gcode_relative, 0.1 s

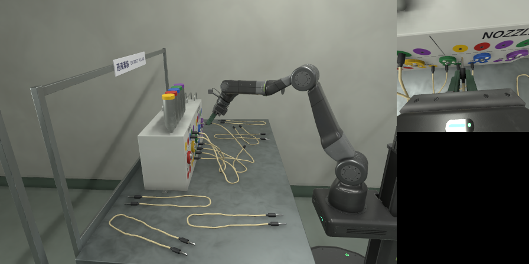R 694 -291 208, 57 0 -82, 0 -100 0, 13. Base. Camera 547 1106 686, 14 -92 -36, -99 -13 -5

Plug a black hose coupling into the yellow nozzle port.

G91 G1 X4.0 Y0.4 Z2.0 A0.0 B-0.2 C0.0 S0.0
